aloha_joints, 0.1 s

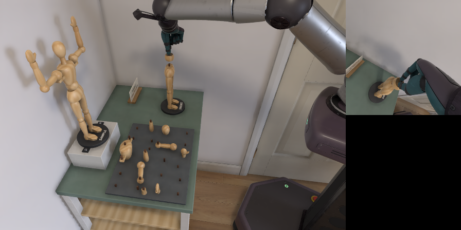R joints -32 56 -42 54 -3 68 78, 712 42 304, 2 -1 -100, 36 -93 1, 0, tips 15 39 124, 16 55 126, 6 44 67, -10 41 60, -21 40 54. Torso joints 680. Camera 218 763 745, 41 -62 -67, -84 -55 -1
[-0.553, 0.980, -0.733, 0.942, -0.051, 1.185, 1.369, 0.00, 0.015, 0.039, 0.124, 0.016, 0.055, 0.126, 0.006, 0.044, 0.067, -0.010, 0.041, 0.060, -0.021, 0.040, 0.054, 0.680]

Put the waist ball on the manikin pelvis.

[-0.538, 0.992, -0.732, 0.926, -0.051, 1.180, 1.366, 0.00, 0.016, 0.046, 0.123, 0.017, 0.049, 0.124, 0.006, 0.044, 0.067, -0.010, 0.041, 0.060, -0.021, 0.040, 0.054, 0.680]
